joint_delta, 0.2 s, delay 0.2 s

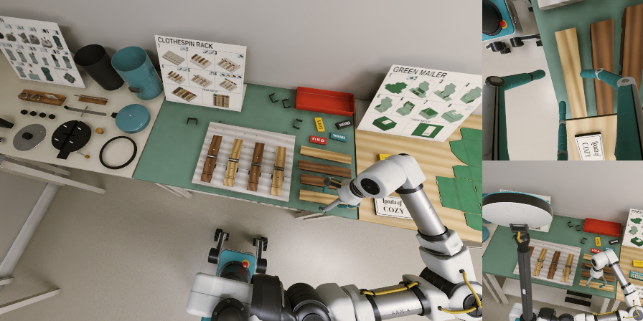R joints 118 75 -80 114 -76 110 -97, 448 -322 894, -5 0 -100, 75 -66 -4, 75, tips 0 -44 199, 38 22 199, -38 22 199. Torso joints 152. Base. Camera 279 2 1635, 35 7 -93, 18 -98 -1

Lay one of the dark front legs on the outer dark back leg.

R509518492495479487120501t500500500i500500500m500501500 B500500500
